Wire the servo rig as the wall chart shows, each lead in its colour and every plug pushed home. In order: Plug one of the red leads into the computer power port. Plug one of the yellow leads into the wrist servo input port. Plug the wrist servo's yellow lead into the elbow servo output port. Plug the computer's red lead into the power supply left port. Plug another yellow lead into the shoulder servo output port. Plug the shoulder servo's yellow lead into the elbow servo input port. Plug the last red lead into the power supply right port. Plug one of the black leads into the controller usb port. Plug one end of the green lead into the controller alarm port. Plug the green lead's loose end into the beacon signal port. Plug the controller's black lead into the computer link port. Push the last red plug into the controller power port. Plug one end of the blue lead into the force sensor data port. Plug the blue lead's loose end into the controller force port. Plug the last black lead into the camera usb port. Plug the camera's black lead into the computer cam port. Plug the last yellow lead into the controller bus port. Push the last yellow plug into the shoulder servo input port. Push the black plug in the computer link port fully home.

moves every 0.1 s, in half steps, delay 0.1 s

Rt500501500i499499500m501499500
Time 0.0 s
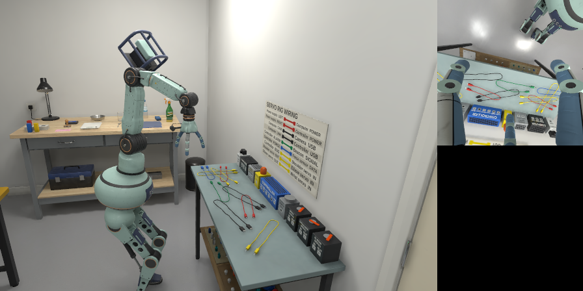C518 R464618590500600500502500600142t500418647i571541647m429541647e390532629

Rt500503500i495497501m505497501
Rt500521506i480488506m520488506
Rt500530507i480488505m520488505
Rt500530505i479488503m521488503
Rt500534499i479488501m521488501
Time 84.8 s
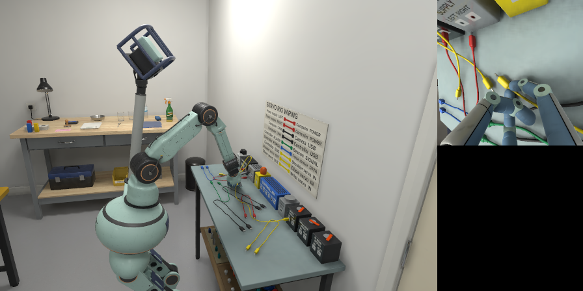C518 R533695637520581555472559424014t500528600i508503643m491504643e485569577

Ri484493488
Ri484497489m516496489
Ri484500491m515499491
Rt500500498
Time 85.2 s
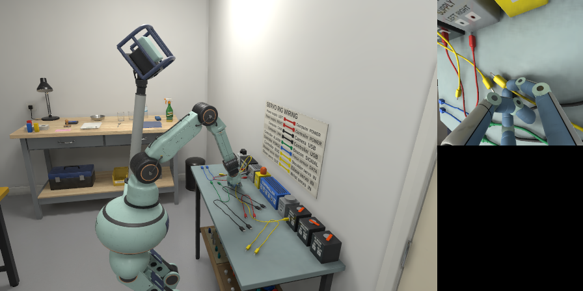C518 R533695637520581555472559424014t500529602i507498641m492499642e485569577

Rt500499498
hold
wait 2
R502470495502502499500
R503438485
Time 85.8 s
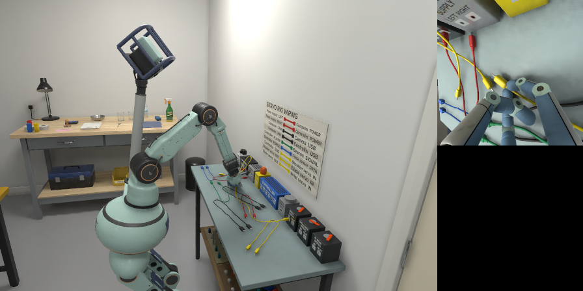C518 R533694637520581555472559424013t500528600i507498641m491499642e485569577

R505418475504504495500
R507408467506506495500
R508406464505506493500
R509404461507506492500
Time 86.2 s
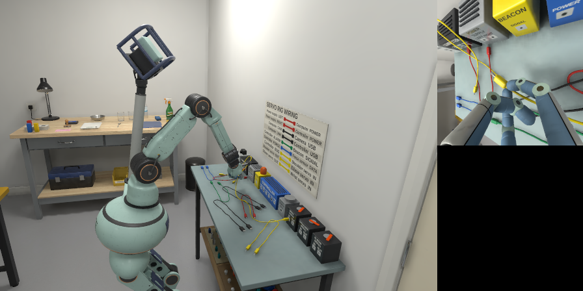C518 R535675631525578557472562427013t500527600i507498641m491499642e477558570

R507406462507506492500
R508406464507506492500
R508408460506508490500
R512408453506510490500
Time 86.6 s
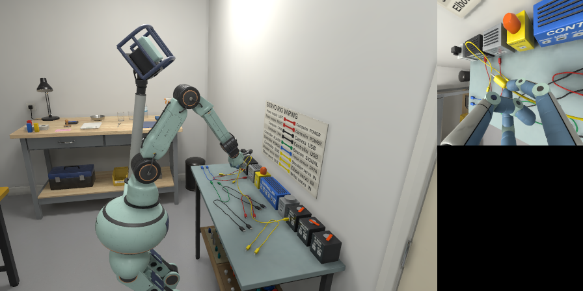C518 R537654623534573560473568432013t500528600i507498641m491499642e465546559

R511416444506510490500
R514424436504512491500
R518434427503514492500
R521442419501516493500
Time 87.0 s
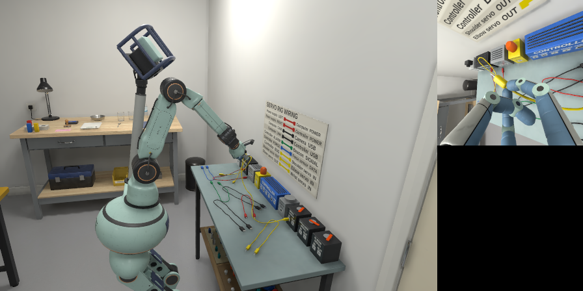C518 R540636609544567559472573438013t500528600i507498641m491499642e451538550

R522456412500520496500
R523468407499522498500
R524482404498520501500
R526490403496522502500
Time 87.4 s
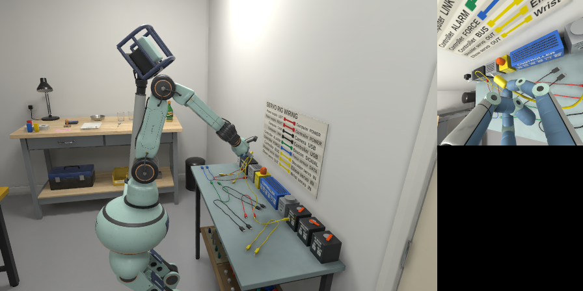C518 R545627589554566552466574442013t500528600i507498641m491499642e442535545

R528496402496522502500
R527500400496522502500
R526502403497522504500
R526502403497522504500
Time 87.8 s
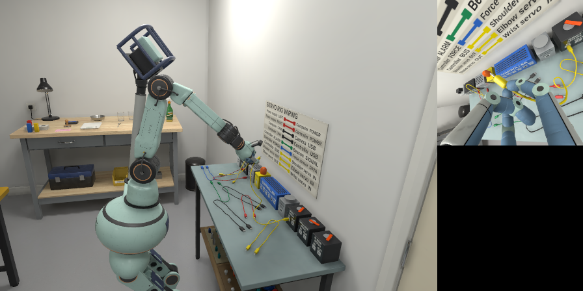C518 R550626567561568542455572448013t500528600i507498641m491499642e440534544

R525502401497522504500
R527502400497522504500
R528506402497522504500
R528512402496520505500
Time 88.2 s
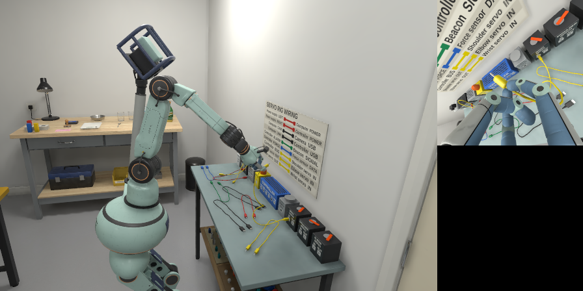C518 R556626545564570531445570455013t500527600i507498641m491499642e444535542

R530518403497520506500
R534526405499518507500
R537534411499516507500
R536542413500516509500
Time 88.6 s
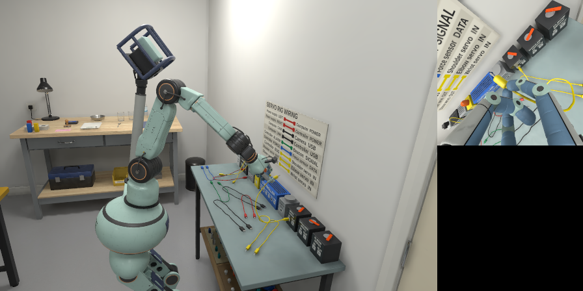C518 R563631523564573522436567462013t500528600i507498641m491499642e452538537

R537550420500514509500
R539556423500512509500
R540562429500510509500
R540568434502508508500
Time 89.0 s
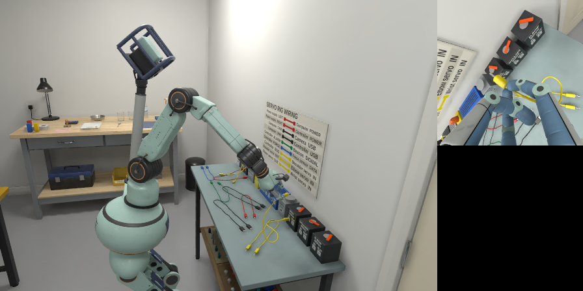C518 R571642505560578516428562469013t500528600i507498641m491499642e466545528

R539574437502508508500
R538574439502506508500
R539574441502506508500
R539574441499506507500
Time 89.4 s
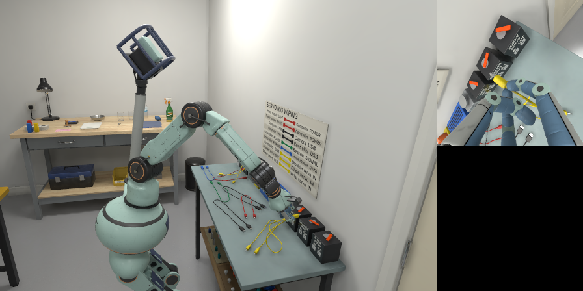C518 R579659491555582515422557474013t500528600i507498641m491499642e480557518

R539574441498506505500
R537570447499506503500
R529566456499504503500
R521558467499504503500
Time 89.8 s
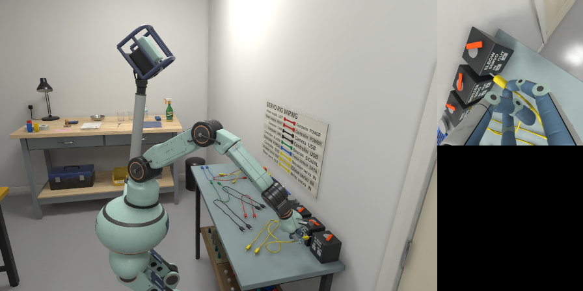C518 R587675478552584513419554477013t500528600i507498641m491499642e491573509

R515548481499502503500
R507538492500502504500
R502520499
hold
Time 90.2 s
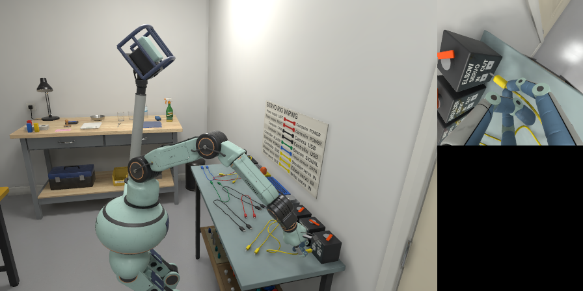C518 R590685474549586513417551479013t500527600i507498641m491499642e496584505

R500500500
hold
R502502499
R505508502499502503500
R512514505497506506500
